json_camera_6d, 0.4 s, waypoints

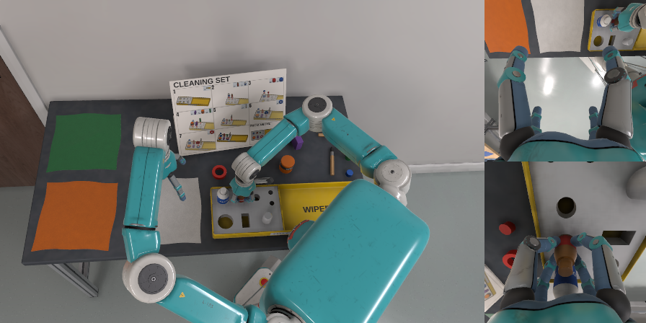R -3 119 1433, -7 48 87, -64 65 -41, 25, tips 0 -19 123, 20 0 122, 0 19 123, -19 0 122. L -205 46 1040, -8 48 87, 66 -63 41, 126, tips 0 73 123, 73 0 123, 0 -73 123, -73 0 123. Base. Camera 2167, 8 -48 -87
{"right": {"position": [-0.003, 0.119, 1.433], "rotation": [0.766, 0.588, -0.259, -0.638, 0.651, -0.412], "gripper": 0.025, "thumb": [0.000, -0.019, 0.123], "index": [0.020, 0.000, 0.122], "middle": [0.000, 0.019, 0.123], "ring": [-0.019, 0.000, 0.122]}, "left": {"position": [-0.205, 0.046, 1.040], "rotation": [-0.751, -0.604, 0.269, 0.656, -0.634, 0.409], "gripper": 0.126, "thumb": [0.000, 0.073, 0.123], "index": [0.073, 0.000, 0.123], "middle": [0.000, -0.073, 0.123], "ring": [-0.073, 0.000, 0.123]}, "base": [0.000, 0.000, 0.000]}

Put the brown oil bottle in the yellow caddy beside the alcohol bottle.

{"right": {"position": [-0.003, 0.119, 1.433], "rotation": [0.766, 0.588, -0.259, -0.638, 0.651, -0.411], "gripper": 0.041, "thumb": [0.000, -0.028, 0.123], "index": [0.029, 0.000, 0.123], "middle": [0.000, 0.028, 0.123], "ring": [-0.028, 0.000, 0.123]}, "left": {"position": [-0.205, 0.046, 1.040], "rotation": [-0.750, -0.604, 0.268, 0.656, -0.634, 0.409], "gripper": 0.126, "thumb": [0.000, 0.073, 0.123], "index": [0.073, 0.000, 0.123], "middle": [0.000, -0.073, 0.123], "ring": [-0.073, 0.000, 0.123]}, "base": [0.000, 0.000, 0.000]}
